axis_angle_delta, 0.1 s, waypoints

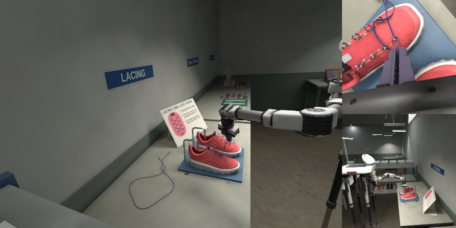R 745 44 139, -3 -40 -91, -86 48 -19, 4. Base. Camera 659 1025 639, 40 -86 -32, -92 -39 -9

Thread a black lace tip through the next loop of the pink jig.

position: 0.2 -1.2 2.1; rotation: 0.32 -0.09 -0.94 30.1; gripper: 0.0
base: 0.0 0.0 0.0
